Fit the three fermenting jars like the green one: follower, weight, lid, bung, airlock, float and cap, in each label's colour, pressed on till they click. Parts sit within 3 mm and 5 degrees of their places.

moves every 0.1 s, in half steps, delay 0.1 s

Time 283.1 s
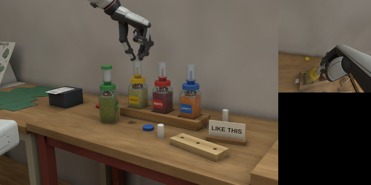C515 R495549550506600503592494538009t521552676i534583678m508580677r486561580l469559572e394451460

R497498499
hold
R497498499
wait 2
Rt502510497i498493498m500496499
Rt501500500i500499500m500499500
Rt500499500i500501500m500501500
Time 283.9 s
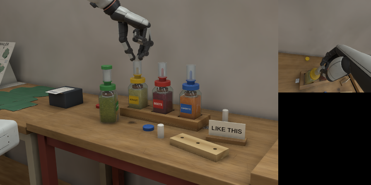C515 R495549550506600503592494538009t521552676i534583678m508580677r486561580l469559572e394451460

Rt500499500i500502500m500502500
Rt500499500i500502500m500503500
Rt500498500i500503500m500503500
Rt500491500i500508500m500510500r500497504l501498504
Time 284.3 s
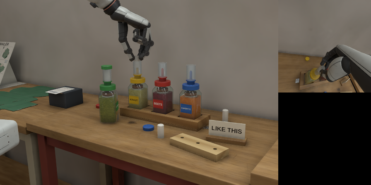C515 R495549550506600503592494538014t521549676i535586678m508582678r486561580l469559572e394451460

Rt500492500i499508500r500496505
Ri499504500r500497509l501497508
Rr500499505l500499505
R501488491500496500500i500498500r500500504l500500505
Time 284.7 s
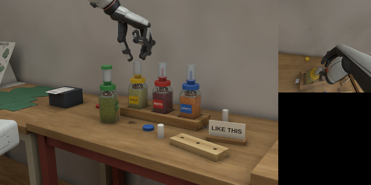C515 R495549550506600503592494538030t521541676i534594678m508592678r486557585l469557577e394451460

R504470477500488500500r500500503l501500502
R511468457500482500500l501500502
R519488434500480500500r500500503l501500502
R524506421500478500500r500500503l500500502
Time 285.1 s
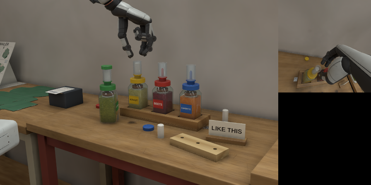C515 R496544545505600504589494545030t521541676i534592678m508592678r486557590l469556582e392450456

R524518419500478500500r500500503
R521524425500480500500l501499501
R520532427498482501500
R521534425498482501500
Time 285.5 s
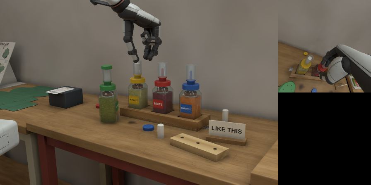C515 R501548528505600505581493559030t521541676i534592678m508592678r486557594l469556584e391449451

R521540425498482501500
R523546424499480498500
R521552425498480501500
R523556422498480501500
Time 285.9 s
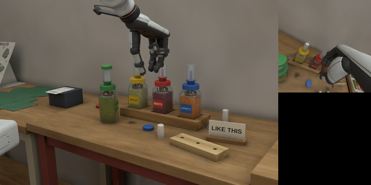C515 R506557512504600505571494570030t521541676i534592678m508592678r486557594l470555584e396450449

R523564424497480499500
R521572429499480498500
R517576439500482500500
R514582449498484501500
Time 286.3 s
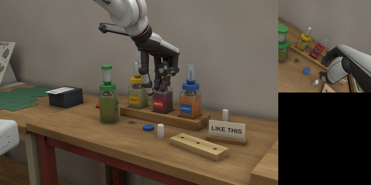C515 R511571496503600505560494580030t521541676i534592678m508592678r486557594l470555584e406453447

R510578466497486499500
R503562481499490498500
R501544491499494498500
R499520498
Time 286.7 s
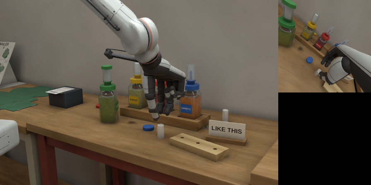C515 R513588487502600505551494586030t521541676i534592678m508592678r486557594l470555584e419459445

hold
hold
hold
hold
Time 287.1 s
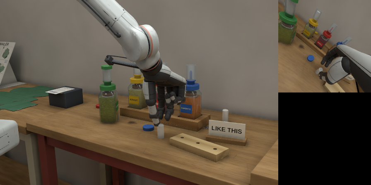C515 R513590487503600505550494586030t521541676i534592678m508592678r486557594l470555584e421460445

hold
R496498501
hold
hold
R498502501
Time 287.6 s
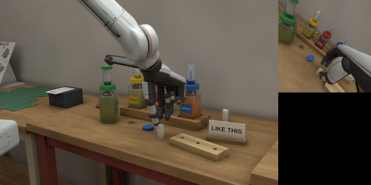C515 R513590487503600505550494586030t521541676i534592678m508592678r486557594l470555584e421460445

R498514501
R498524501
R498526501
R498520501
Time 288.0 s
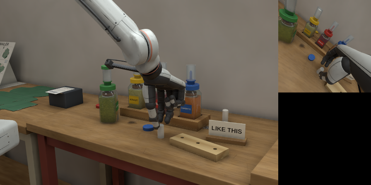C515 R513594487503600505550494586030t521541676i534592678m508592678r486557594l470555584e423461446

R497510499
R497502499500500500500
hold
Rt500502500i500497500m501497500
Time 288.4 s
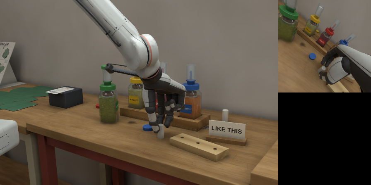C515 R513597487502600505550495586030t521541676i534592678m508592678r486557594l470555584e424462446

Rt500504500i500495500m501495500
Rt500504500i500495500
Rt500504500i500495500m500495500
Rt500504500i500496500m500495500
hold
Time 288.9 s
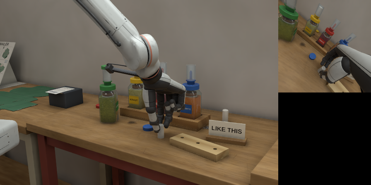C515 R513596487503600505550495586021t521545676i534586678m509587678r486557594l470555584e424462446

Rt500504500i500498500
Rt501510497i499494498m499495498r500500498l500500499
Rt502519494i498490497m499490496r500500496l500500496
Rt501512496i499494498m499493497r500500496l501501496
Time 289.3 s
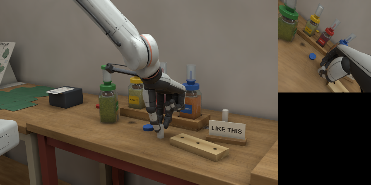C515 R513596487503600505550495586013t522549676i534583678m509584678r486557594l470555584e424462446

R500496500t500511497i499494498m500492497r500500496l501501496
R498488501r500500496l501501496
R498480501t500509497m500493497r500500496
R498464501t500508498i499497499m500495498r500501496l500501497
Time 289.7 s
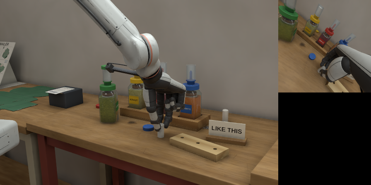C515 R513596487503600505550495586011t522550676i534581677m509583678r486557588l470556579e424462446

R501448502500498500500t500507498r500501496l500501497
R504426505500496500500r500501496l500501497
R509412511500494500500t500509498r499501497l500501497
R514404518500494500500t501518494i499493498m499491496r499502498l500501499
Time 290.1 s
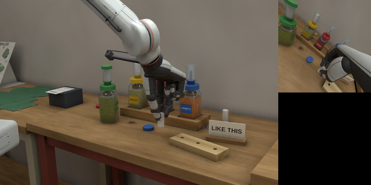C515 R514585488503600505549494587011t522549676i533581677m509583678r486558583l470558575e418458445

R520404522498492501500t502529489i498487496m499485493
R525406529499492503500t503532487i497485495m499483492r500502499l500501499
R531410533501492502500r500502498
R535412538500490500500t502530488
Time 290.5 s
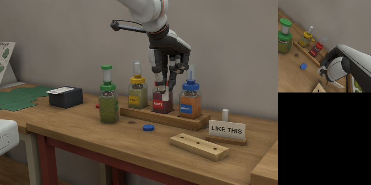C515 R518564493502600504544495590009t522551676i534580678m509583678r486560581l469559574e414456446

R538416541500488500500t502528490i497487495
R542422546500488500500t501523492i497489496m498486494l500500499
R548426550502488499500t501525491m498485494
R550434555502488499500t501523492m499486494
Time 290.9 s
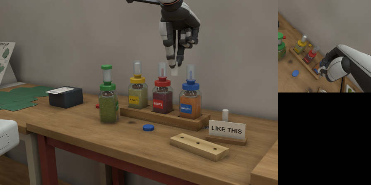C515 R527546502502600504537495593009t522551676i534580678m509582678r486561580l469559572e419459449

R553450556502486499500t501521492i498490496m500487494
R549480553502484499500t501520493m500488494
R541514542500486500500i499491497m499489495
R522528523502492499500
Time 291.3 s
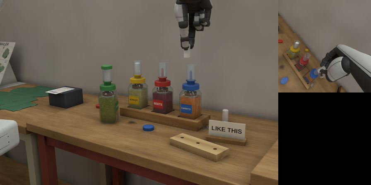C515 R539536514501600505526495596009t521550676i533580677m509582678r486561580l468559572e433470454

R505526507t501521493m499488495
R497512497
Rt500518494i498493497m500489495
R497500499t500513496i498495498m500491496r499501499
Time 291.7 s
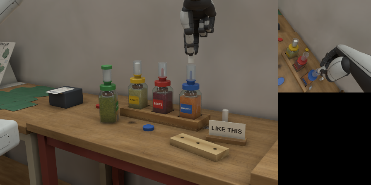C515 R542541517501600505522495597009t521551676i534580678m508582678r486561580l468559572e438475456

hold
hold
Rm500491496
R497496499
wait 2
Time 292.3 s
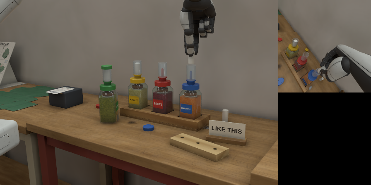C515 R542541517501600505523495597010t521550676i533580678m509582678r485562579l468559572e438475456

hold
R495500498501498497500
R494504496500498496500
R495504498
R496502500
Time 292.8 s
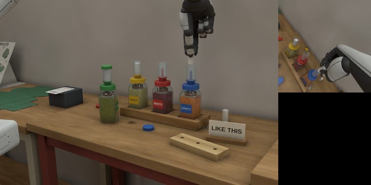C515 R542542516503600506522494597010t521550676i533580678m509582678r485562579l468559572e437474455

R498508501
R497514499
R497520499
R497522499
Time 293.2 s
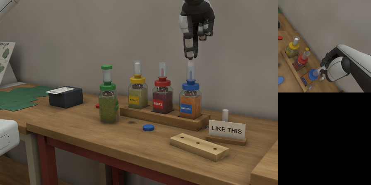C515 R542545516503600505522494597010t521550676i533580678m509582678r485562579l468559572e437474456

R497520499
R497516499
hold
R497500499
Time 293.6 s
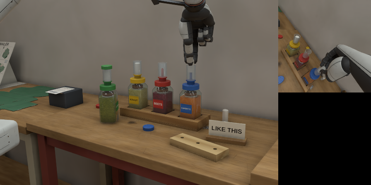C515 R542549516503600505522494597010t521550676i533580678m509582678r485562579l468559572e437474456

hold
hold
Rt500507498i500497499m500495498
Rt499500500i500499500m500499500
Rt500499500i500501500m500501500
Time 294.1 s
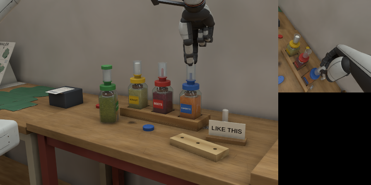C515 R542549516503600505522494597011t521549676i534580678m509582678r485562579l468559572e437474456

Rt500499500i500502500m500502500
Rt500499500i500503500m500502500
Rt500498500i500503500m500503500
Rt500492500i500510500m500509499r500498505l501498505
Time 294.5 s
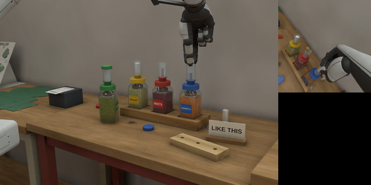C515 R542549516503600505522494597015t521547676i534583678m509585679r485562579l468559572e437474456

Rt500493500
Rt500496500m500505500r501497510l501497508
Rr500499506l501499505
R504488500500504500500m500499500r500501505l501500504
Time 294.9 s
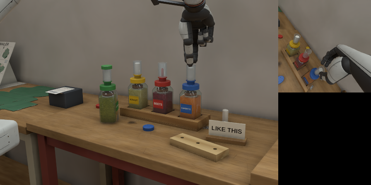C515 R542549516503600505522494597030t521541676i534592678m509593678r486559587l469556579e437474456

R519468503500510500500r500500503l501500502
R540474508500518500500r500500503l500500502
R565506513500524500500l500500502
R580542515501526502500r500499502l500500502
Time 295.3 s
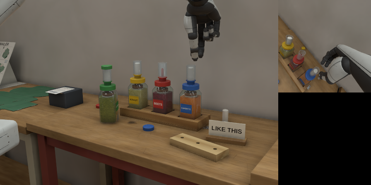C515 R548545518503600505531494595030t521541676i534592678m509592678r486559591l469556582e439476456

R577562514502524499500
R567572512501520497500r500499501l501499501
R558576511501518497500r500499501l501499501
R551586510501516497500
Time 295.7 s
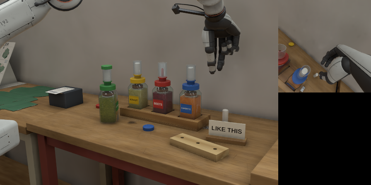C515 R564559521502600504547495588030t521541676i534592678m509592678r486558593l469556584e451493460

R542594509501514497500
R532594504501512497500
R521592504501510497500
R512580502501506497500
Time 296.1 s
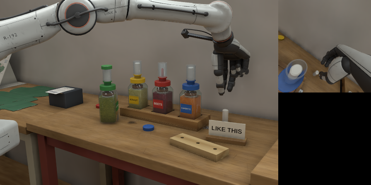C515 R573579522502600504555495583030t521541676i534592678m509592678r486557594l470555584e457508462

R504560500499504498500
R502536499
hold
R497500499501500497500
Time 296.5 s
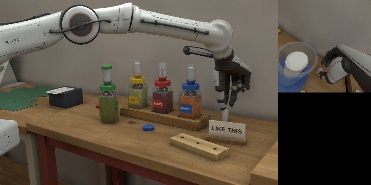C515 R574591522502600504557496582030t521541676i534592678m509592678r486557594l470555584e459514463

hold
hold
hold
R497512499
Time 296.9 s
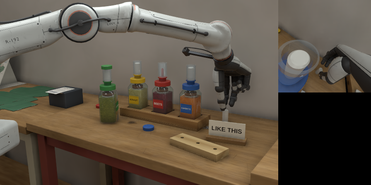C515 R574591522503600504557495582030t521541676i534592678m509592678r486557594l470555584e458513463

R497526499
R497528499
R497518499
R497508499
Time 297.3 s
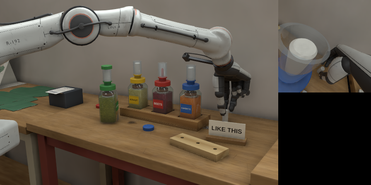C515 R574596522503600504557495582030t521541676i534592678m509592678r486557594l470555584e459515463

hold
hold
Rt500503500i500498500m500498500
Rt500505500i500493500m500495500
Ri500496500
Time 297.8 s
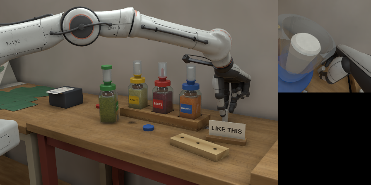C515 R574597523503600504557495582027t521542676i534591678m509591678r486557594l470555584e459516463

Rt500504500i500496500m500495500
Rt500504500i500496500m500495500
Rt500501500i500499500m501500500
Rt501510497i499495499m500496498r500500498l500500499
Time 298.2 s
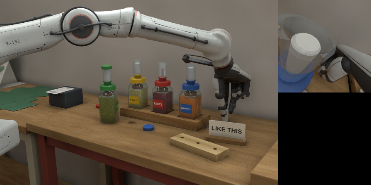C515 R574597523503600504557495582016t521548677i534585678m509584678r486557594l470555584e459516463

Rt502522493i498490497m500490496r500500496l501500496
R497496499t503527490i498487495m499487494r500500496l501501496
R497488499t503527490i497485495m499487495r500500496l501501496
R497474499t502524491i497486495r500500496l501501496
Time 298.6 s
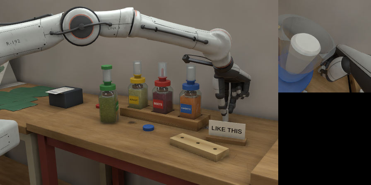C515 R574597523503600504557495582009t522552675i534584677m509582677r486557590l470556581e459516463

R495454498500498500500t502522492i497487496m500490496r500500496
R491436499500496500500t502520493i498488496m500491496r500501496l501501497
R485414500500492500500t502518494i498489496m500493497r500501496l500501497
R477398503500490500500t502521492i498488495m499491496r500501496l500501497
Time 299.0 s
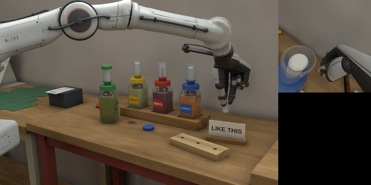C515 R574586523503600505556494583010t521552676i534584678m509582677r486557585l470557577e458512463

R465394503498486501500t504532486i497482493m499486493l500501497
R453396506499482503500t504534485m499485493r499501497l500501498
R443404508501482502500t504536484i496480492m499483492r499502498l500501498
R433406510501480502500i495479492l500501499
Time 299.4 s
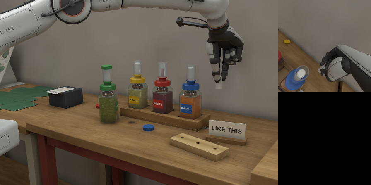C515 R566564524503600505546494589008t522553675i534584678m508581676r486558581l469558573e454501462

R423416512499476503500t504535485r500502499
R416424512499474503500t504533486i496480492m500486493r500502499
R411434514499474503500t503532486i497480492
R405442515499472503500t503530488i497481493m501488494
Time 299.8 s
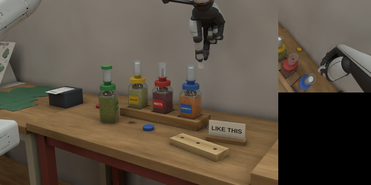C515 R550546527503600505530494595008t521553675i533584678m507580676r486561580l469559572e445485461

R399454517499470503500t503529488
R395464518499468503500t502528489i496482493m501489495
R399482517499466503500t502527490i496483494
R412500516500466504500t502526490m499489495
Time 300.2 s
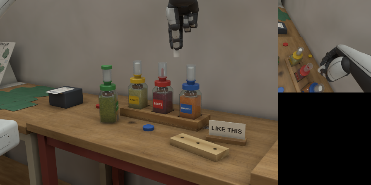C515 R529537531503600505507494600008t522553675i534584678m509581677r486561580l469559572e433471460

R445518509500476504500t502525490i497484494
R477524503500488504500t501524491m499490495
R492518501500494504500
R496506500
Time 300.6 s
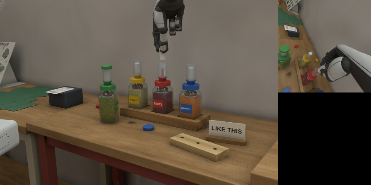C515 R519541533500600505492495600008t521553675i534584678m508581677r486561580l469559572e429468461

Rt502525490
hold
hold
R499502496501500504500
R500506494500500506500
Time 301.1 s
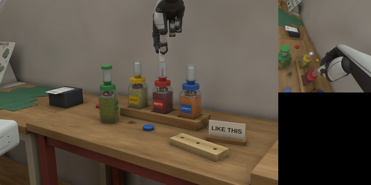C515 R519541533499600505492495600008t521553675i534583678m508581677r486561580l469559572e430469461

R500506496t502526490i496483494m500489495
R497504499
R496504500
R497510499
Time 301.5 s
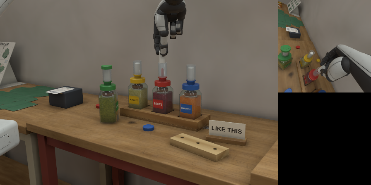C515 R519543533496600505492494600008t521553675i534584678m508581677r486561580l469559572e432470461

R499518498
R497524499
R496522500t502525490m500490495
R497516499
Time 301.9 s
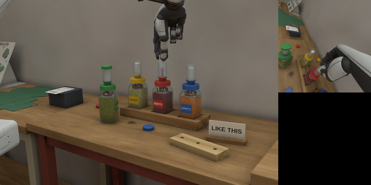C515 R519547533496600505492494600008t521553675i534584678m508581677r486561580l469559572e432471461

hold
hold
hold
Rt501513496i498491497m500495498
Rt499500500i500499500m500499500
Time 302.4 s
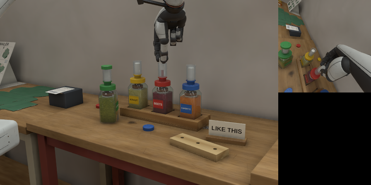C515 R519549533497600505492494600008t521553675i534584678m508581677r486561580l469559572e432471462

Rt500499500i500501500m500501500
Rt500499500i500502500m500502500
Rt500499500i500502500m500502500
Rt500498500i500503500m500503500
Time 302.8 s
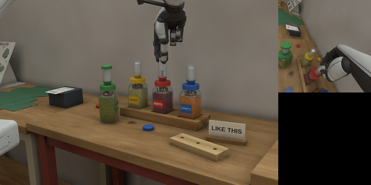C515 R519549533497600505492494600013t521550676i534585678m508583677r486561580l469559572e432471462

Rt500491500i500507500m500509500r500499502l501498503
Rm501509500r500497509l501496505
Ri500504500m501506501r500499507l500499506
Rr500499504l500499504
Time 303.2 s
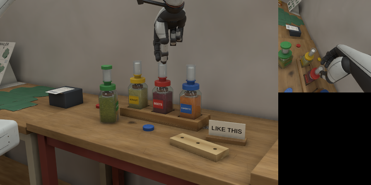C515 R519549533497600505492494600026t521543676i534592678m508590677r486559583l469557575e432471462

R497490499t501499501r500500503l500500502
R497476499l500500502
R496464500r500500503l501500502
R497462497r500500503l501500502
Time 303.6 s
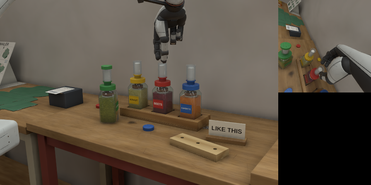C515 R519547533496600506492494600031t521541677i534593678m509592678r486558589l469556579e432471461

R497472499r500500503l501500502
R497486499l500500502
Rr500499502l500500503
hold
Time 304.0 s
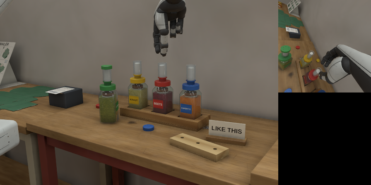C515 R519542533497600506492494600031t521541677i534593678m509592678r486558592l470556582e431470461

Rl501499502
R493490494500494500500t500495500i499504500m500505500
R490478485500482500500t500491500i499508500m500509500
R483478474499472498500i500508500
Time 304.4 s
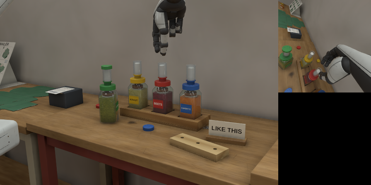C515 R518540532496600505488494599035t521538677i534595678m509595678r486557594l470555585e432470461

R477492464499466498500
R473510455497464499500
R472524453497466499500
R470540452497466499500
